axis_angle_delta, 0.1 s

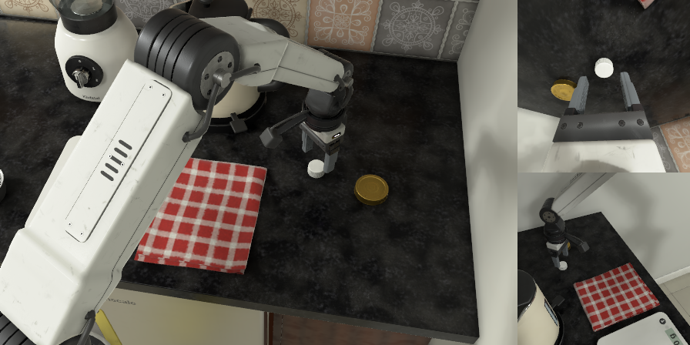R 622 155 947, 0 0 -100, 0 100 0, 48. Camera 181 -293 1681, 36 51 -78, 82 -58 -1

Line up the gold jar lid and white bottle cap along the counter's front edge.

position: -0.1 0.0 -2.0
